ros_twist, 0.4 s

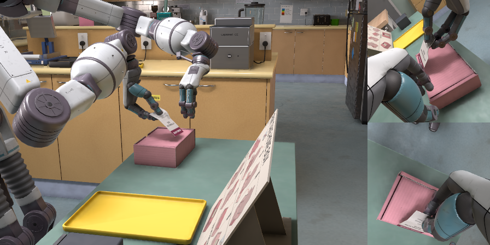R 542 33 929, 81 -15 -56, -52 26 -82, 0, tips 22 50 152, 30 65 154, 6 69 157. L 639 159 906, 0 0 -100, 19 98 0, 32, tips 21 -32 153, 30 -84 155, 6 -84 155. Base. Camera 820 -1329 1269, -13 96 -26, 99 13 -2

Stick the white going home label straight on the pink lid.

right_twist: {linear: {x: -0.002, y: 0.000, z: -0.038}, angular: {x: 0.13, y: -0.33, z: 0.15}}
right_gripper: {position: 0.000}
right_thumb: {thumb_x: 0.000, thumb_y: 0.000, thumb_z: 0.000}
right_index: {index_x: 0.000, index_y: 0.000, index_z: 0.000}
right_middle: {middle_x: 0.000, middle_y: 0.000, middle_z: 0.000}
left_twist: {linear: {x: 0.000, y: 0.000, z: 0.000}, angular: {x: 0.00, y: 0.00, z: 0.00}}
left_gripper: {position: 0.032}
left_thumb: {thumb_x: 0.000, thumb_y: 0.000, thumb_z: 0.000}
left_index: {index_x: 0.000, index_y: 0.000, index_z: 0.000}
left_middle: {middle_x: 0.000, middle_y: 0.000, middle_z: 0.000}
cmd_vel: {linear: {x: 0.000, y: 0.000}, angular: {z: 0.000}}
